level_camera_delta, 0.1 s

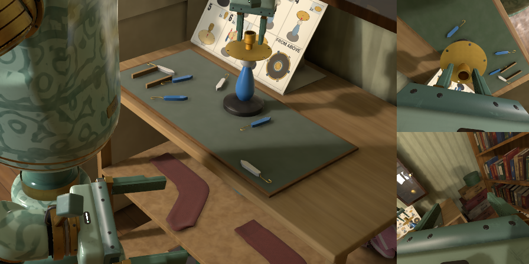R -18 572 635, 95 7 29, 27 25 -93, 110. L 164 710 1490, 0 100 0, -96 0 29, 44. Base. Camera 1656, 2 56 83, 100 -4 0

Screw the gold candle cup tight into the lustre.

R500500500 L499500500499444500500 B500500500
